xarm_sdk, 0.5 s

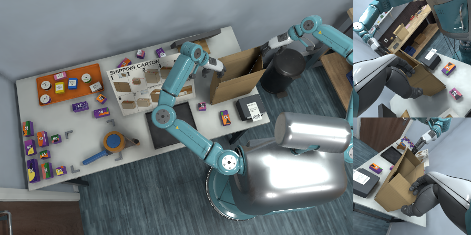R 566 -69 1097, 0 0 -100, 6 100 0, 46, tips 15 15 124, 21 78 125, 3 74 124. L 486 223 1097, 0 0 -100, 5 100 0, 46, tips 15 -15 124, 21 -77 126, 5 -75 124. Base. Camera -47 440 2226, 30 -2 -96, -11 -99 -1
right.set_servo_cartesian([566.2, -69.1, 1097.1, 180.0, 0.3, 176.7])
right.set_gripper_position(405)
right.move_thumb(15.3, 15.4, 124.0)
right.move_index(21.3, 77.9, 125.1)
right.move_middle(3.5, 74.2, 124.3)
left.set_servo_cartesian([485.7, 223.5, 1097.1, 179.9, -0.2, 177.0])
left.set_gripper_position(405)
left.move_thumb(15.1, -15.4, 124.3)
left.move_index(21.1, -77.1, 125.7)
left.move_middle(4.9, -75.3, 124.2)
base.move(0.0, 0.0, 0.0)

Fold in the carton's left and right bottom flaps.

right.set_servo_cartesian([558.9, -32.4, 1065.9, 180.2, -0.1, 189.6])
right.set_gripper_position(437)
right.move_thumb(15.4, 14.7, 123.9)
right.move_index(21.4, 78.0, 125.1)
right.move_middle(5.1, 81.8, 126.3)
left.set_servo_cartesian([493.7, 188.4, 1066.3, 180.2, 0.0, 189.8])
left.set_gripper_position(429)
left.move_thumb(15.2, -15.5, 124.4)
left.move_index(21.0, -78.0, 125.8)
left.move_middle(3.4, -81.2, 125.9)
base.move(0.0, -0.3, 0.0)
